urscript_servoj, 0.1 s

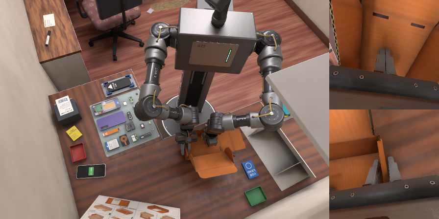R joints 83 8 -120 110 -67 -53 -6, 510 -82 30, 60 5 -80, 27 -95 14, 20. L joints 84 3 -113 98 -68 -10 109, 433 42 12, 2 0 -100, 97 25 2, 0. Torso joints 789. Base. Camera 936 -208 1352, -46 0 -89, -7 100 3
servoj([1.4499, 0.1380, -2.0956, 1.9137, -1.1761, -0.9260, -0.1030]) # right
rq_move(209) # right
servoj([1.4613, 0.0595, -1.9769, 1.7144, -1.1815, -0.1790, 1.9020]) # left
rq_move(255) # left
set_torso([0.789])
set_base([0.000, 0.000, 0.0000])

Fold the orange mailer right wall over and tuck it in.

servoj([1.4168, 0.1318, -2.1260, 1.8860, -1.1383, -1.0148, -0.1165]) # right
rq_move(210) # right
servoj([1.4505, 0.0584, -1.9833, 1.6939, -1.1727, -0.1724, 1.8820]) # left
rq_move(243) # left
set_torso([0.788])
set_base([0.000, 0.000, -0.0002])
